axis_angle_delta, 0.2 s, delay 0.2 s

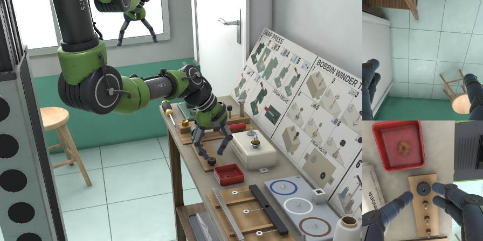R 404 20 55, -2 0 -100, -100 0 2, 29, tips 0 -23 146, 12 23 147, -12 23 147. L 284 730 223, 0 0 -100, -100 0 0, 126, tips 0 75 145, 12 -74 147, -12 -74 147. Base. Camera 123 -1092 689, 16 89 -42, 98 -20 -6

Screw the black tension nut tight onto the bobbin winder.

right position: -0.1 -0.1 -1.2; rotation: 0.70 -0.69 0.19 0.1; gripper: 2.9; thumb: 0.0 0.0 0.0; index: 0.0 0.0 0.0; middle: 0.0 0.1 0.0
left position: 0.0 0.0 0.0; rotation: -0.76 0.63 0.18 0.1
base: 0.0 0.0 0.0
